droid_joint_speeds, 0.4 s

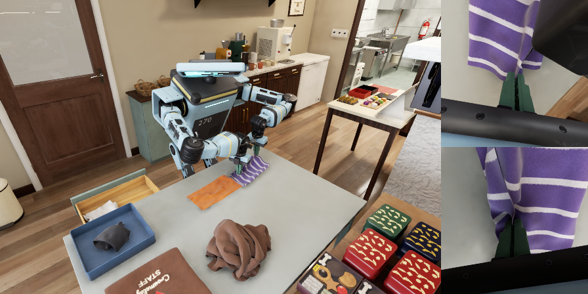R joints 102 18 -100 110 75 -81 -15, 378 -24 821, -1 0 -100, 95 33 -1, 2. L joints 104 38 -95 128 77 -89 13, 356 141 867, -2 6 -100, -98 -22 0, 2. Torso joints 426. Base. Camera 1145 -833 1649, -65 56 -51, 66 76 0

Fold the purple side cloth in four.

[0.23, 0.18, 0.12, 0.01, 0.28, -0.08, -0.12, 1.00, 0.08, 0.05, 0.03, -0.06, 0.10, 0.02, -0.12, 1.00, 0.001, 0.000, 0.000, 0.000]
